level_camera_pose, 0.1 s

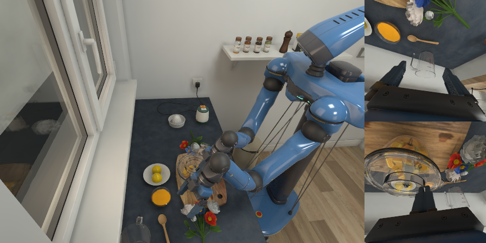R 113 830 660, -56 82 -16, 37 7 -93, 3. L 41 772 451, -52 82 -23, 37 -3 -93, 94. Camera 989, 2 62 78, 100 -3 0
R528708415444582484537507407003 L510693363448582477537497407094

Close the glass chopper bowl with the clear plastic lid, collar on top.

R528708415445582484537507407026
